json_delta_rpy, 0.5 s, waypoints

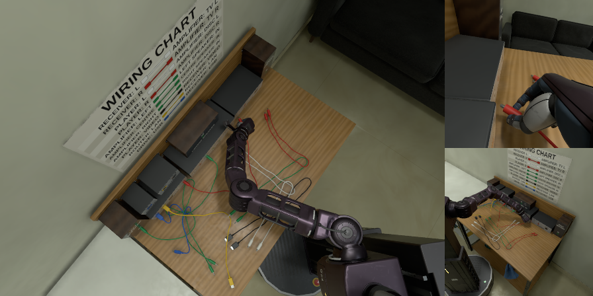R 272 -659 44, 20 -45 -87, -91 -40 0, 3, tips 13 29 104, 13 51 106, 5 37 54, -9 35 49, -18 34 44. Base. Camera 410 -252 1240, -3 -24 -97, -99 14 0

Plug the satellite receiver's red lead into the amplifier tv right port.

{"arm": {"position": {"x": 50.6, "y": 81.8, "z": 21.4}, "rotation": {"roll": -0.1, "pitch": 0.0, "yaw": 9.2}, "grip": 0.00, "thumb": {"thumb_x": 1.0, "thumb_y": 9.0, "thumb_z": -2.0}, "index": {"index_x": 1.0, "index_y": -9.0, "index_z": -3.0}, "middle": {"middle_x": 0.0, "middle_y": 0.2, "middle_z": 0.1}, "ring": {"ring_x": 0.0, "ring_y": 1.0, "ring_z": -1.0}, "little": {"little_x": 0.0, "little_y": 1.0, "little_z": -1.0}}, "base": {"forward": 0.0, "left": 0.2, "turn_left": 0.0}}
